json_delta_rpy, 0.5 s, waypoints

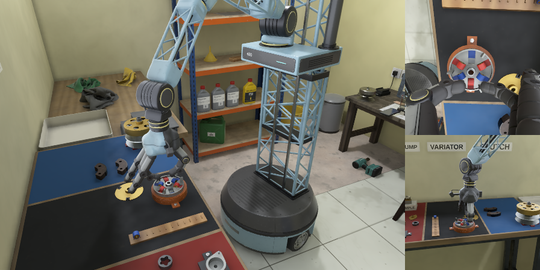R 829 285 52, 1 4 -100, 98 -22 0, 28, tips 0 -26 158, 30 112 167, 0 25 160, -30 116 164. Camera 1139 996 616, -48 -74 -47, -83 55 -2

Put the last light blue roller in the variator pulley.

{"arm": {"position": {"x": 30.6, "y": 23.5, "z": 22.9}, "rotation": {"roll": 2.9, "pitch": -4.7, "yaw": -16.2}, "grip": 0.16, "thumb": {"thumb_x": 0.0, "thumb_y": 1.0, "thumb_z": 0.0}, "index": {"index_x": 0.0, "index_y": 12.2, "index_z": -9.9}, "middle": {"middle_x": 0.0, "middle_y": -3.0, "middle_z": 0.1}, "ring": {"ring_x": 0.0, "ring_y": 8.3, "ring_z": -7.0}}}
